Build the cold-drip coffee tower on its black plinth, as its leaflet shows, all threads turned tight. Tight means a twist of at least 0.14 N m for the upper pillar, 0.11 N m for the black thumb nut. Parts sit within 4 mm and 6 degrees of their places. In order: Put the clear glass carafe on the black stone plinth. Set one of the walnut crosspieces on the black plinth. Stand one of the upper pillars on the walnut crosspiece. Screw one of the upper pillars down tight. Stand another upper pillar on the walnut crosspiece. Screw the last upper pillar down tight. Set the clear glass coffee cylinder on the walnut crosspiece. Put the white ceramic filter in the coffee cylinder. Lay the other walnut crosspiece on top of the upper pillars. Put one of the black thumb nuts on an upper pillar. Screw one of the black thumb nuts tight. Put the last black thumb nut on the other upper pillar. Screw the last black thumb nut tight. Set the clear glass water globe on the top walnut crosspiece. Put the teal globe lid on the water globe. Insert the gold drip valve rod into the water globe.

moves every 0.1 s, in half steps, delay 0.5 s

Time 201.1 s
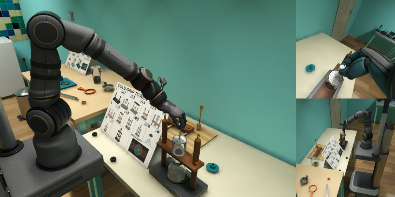C525 R531603413529593523567498426002t512530604i516550606m503541602e438517397

R502562501m500499500
R503552499
R503538499
R501526498t505514495
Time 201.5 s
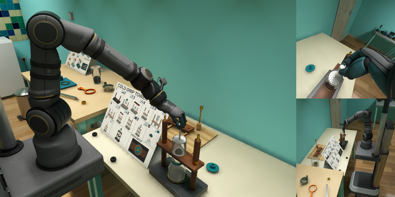C525 R531603413529593523567498426002t512530604i516550606m503541602e438517397

R500520500
R502518501
R502516501
R503516499t507514495
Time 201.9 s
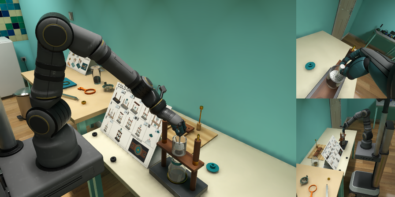C525 R531611413529593523567498426000t510533603i520550606m503541602e444518396

R503516499
hold
R502508501
hold
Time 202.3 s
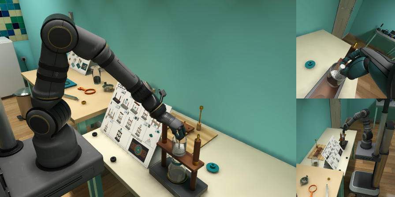C525 R531614412529593523567498426000t509533603i521550606m503541603e447519395

Rt508515494i496483492
hold
hold
R503500499
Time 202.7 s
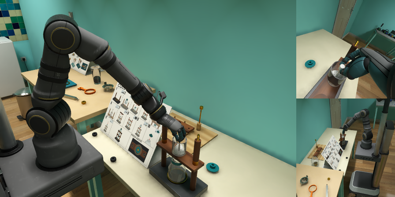C525 R531616413529593523567498426000t510533603i521550606m503541602e448520395

hold
Rt509514495
hold
R502500501
hold
R502500501t509515494i495482492
hold
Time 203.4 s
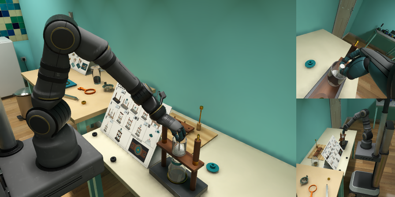C525 R531616413529593523567498426000t511533603i521550606m503540602e448520395

hold
Rt506517493i504483493
R500502500t501511496i503490496
R502506501t498502500i499499500
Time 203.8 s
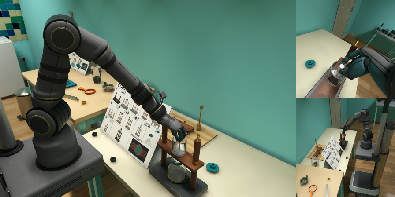C525 R531616413529593523567498426000t511532603i521550606m503540602e448520395

R503508499t497500500i496501500m500501500
Rt497499500i498501500m500502500
R501496498t499498499i499502499m500503500
R495474497t499497500i499503500m500504501
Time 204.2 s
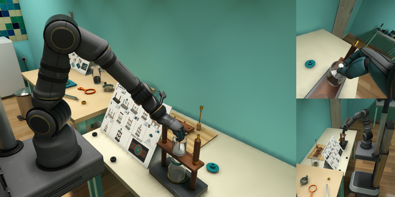C525 R531616413529593523567498426002t519530604i517549605m503539602e448520395

R493446493500496500500t499493500i499508500m499511502
R493422493497488501500t498488500i501512500m499518502
R495404497494478501500t498484500i501515500m500521502
R497390508490468501500t498482500i501516500m500521502
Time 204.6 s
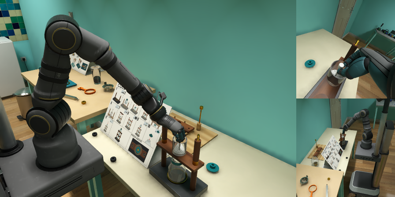C525 R531617413529593523567498426004t516528605i514551606m503540602e449520395

R493390529488458499500t499481500i503517500m501521501
R484412561487452501500t499482500i503515500m501520500
R474442591487450501500i503510500
R466470609486452503500
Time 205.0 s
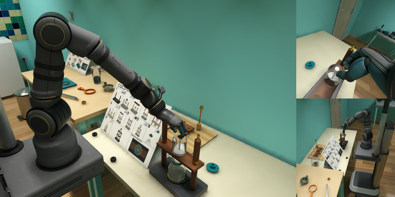C525 R530609411528593524569497428025t515520604i514561605m502554604e442518396

R462488619489456502500t500499500
R462496619489458502500
R465500611492462502500
R471500591492468502500
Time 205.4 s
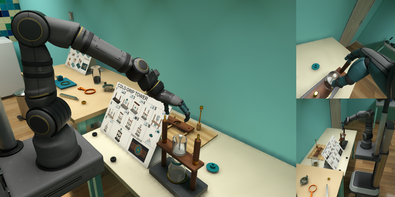C525 R528592417522595523584494446071t513497605i517582606m503580605e428516398

R480500566494478501500
R489500538497486501500
hold
hold
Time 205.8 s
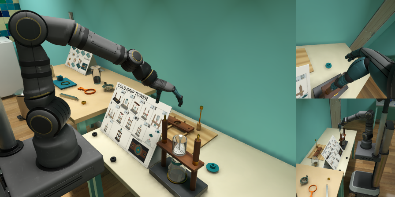C525 R522590436516596521595491469077t513494605i518584606m504584605e425516399

hold
hold
B502500500
B511500500
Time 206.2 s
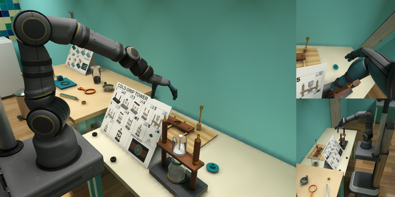C525 R519590446513597520598491481077t513494605i518584606m504584605e426516399

B525499500
B539499500
B550498500
B558498500
B563498500
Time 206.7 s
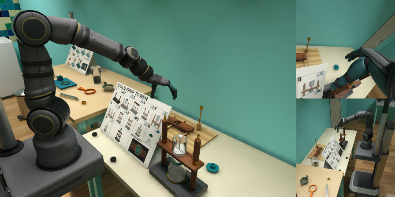C525 R518590447513597520598491482077t513494605i518584606m504584605e427516399

B563498500
B558498500
B549499501
B538499501
